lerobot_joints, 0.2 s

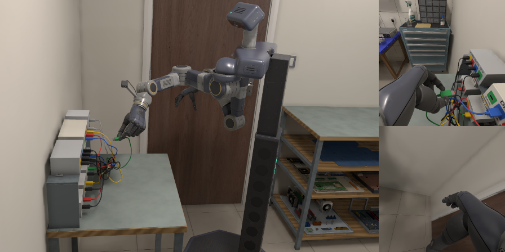R joints 27 5 -3 128 14 -98 -17, 390 -280 133, 0 0 -100, 100 0 0, 96, tips 15 -12 123, 21 106 124, 4 106 125, -13 107 122, -28 104 102. L joints -31 85 92 107 76 41 -102, 409 510 239, 46 41 -79, 66 -75 0, 4, tips 15 -34 124, 15 -62 125, 6 -45 63, -10 -43 56, -22 -42 52. Torso joints 661. Base. Camera -224 1760 834, 26 -90 -36, -95 -30 8
{"right_j1.pos": 26.9, "right_j2.pos": 5.1, "right_j3.pos": -3.4, "right_j4.pos": 128.2, "right_j5.pos": 14.4, "right_j6.pos": -98.1, "right_j7.pos": -16.8, "right_grip.pos": 100, "right_thumb_x.pos": 14.9, "right_thumb_y.pos": -12.0, "right_thumb_z.pos": 123.1, "right_index_x.pos": 21.1, "right_index_y.pos": 105.7, "right_index_z.pos": 124.2, "right_middle_x.pos": 4.0, "right_middle_y.pos": 106.3, "right_middle_z.pos": 125.3, "right_ring_x.pos": -12.5, "right_ring_y.pos": 106.7, "right_ring_z.pos": 121.6, "right_little_x.pos": -28.2, "right_little_y.pos": 104.4, "right_little_z.pos": 102.2, "left_j1.pos": -31.2, "left_j2.pos": 85.1, "left_j3.pos": 92.4, "left_j4.pos": 107.1, "left_j5.pos": 76.1, "left_j6.pos": 41.1, "left_j7.pos": -102.4, "left_grip.pos": 4, "left_thumb_x.pos": 14.9, "left_thumb_y.pos": -34.4, "left_thumb_z.pos": 124.1, "left_index_x.pos": 15.4, "left_index_y.pos": -61.6, "left_index_z.pos": 125.1, "left_middle_x.pos": 6.4, "left_middle_y.pos": -44.5, "left_middle_z.pos": 63.4, "left_ring_x.pos": -9.6, "left_ring_y.pos": -42.6, "left_ring_z.pos": 56.5, "left_little_x.pos": -21.9, "left_little_y.pos": -41.6, "left_little_z.pos": 51.6, "t1.pos": 661.0, "forward.pos": 0.0, "left.pos": 0.0, "turn_left.pos": 0.0}

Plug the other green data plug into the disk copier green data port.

{"right_j1.pos": 26.9, "right_j2.pos": 5.2, "right_j3.pos": -3.4, "right_j4.pos": 128.2, "right_j5.pos": 14.4, "right_j6.pos": -98.3, "right_j7.pos": -16.7, "right_grip.pos": 100, "right_thumb_x.pos": 14.9, "right_thumb_y.pos": -12.0, "right_thumb_z.pos": 123.1, "right_index_x.pos": 21.1, "right_index_y.pos": 105.6, "right_index_z.pos": 124.3, "right_middle_x.pos": 3.9, "right_middle_y.pos": 106.3, "right_middle_z.pos": 125.3, "right_ring_x.pos": -12.6, "right_ring_y.pos": 106.7, "right_ring_z.pos": 121.6, "right_little_x.pos": -28.2, "right_little_y.pos": 104.3, "right_little_z.pos": 102.2, "left_j1.pos": -26.5, "left_j2.pos": 85.9, "left_j3.pos": 92.9, "left_j4.pos": 101.2, "left_j5.pos": 79.8, "left_j6.pos": 38.6, "left_j7.pos": -108.4, "left_grip.pos": 0, "left_thumb_x.pos": 16.9, "left_thumb_y.pos": -45.4, "left_thumb_z.pos": 121.1, "left_index_x.pos": 17.4, "left_index_y.pos": -50.6, "left_index_z.pos": 122.1, "left_middle_x.pos": 6.4, "left_middle_y.pos": -45.5, "left_middle_z.pos": 62.4, "left_ring_x.pos": -10.6, "left_ring_y.pos": -43.6, "left_ring_z.pos": 55.5, "left_little_x.pos": -21.8, "left_little_y.pos": -41.6, "left_little_z.pos": 50.6, "t1.pos": 660.4, "forward.pos": 0.2, "left.pos": 0.0, "turn_left.pos": 0.0}
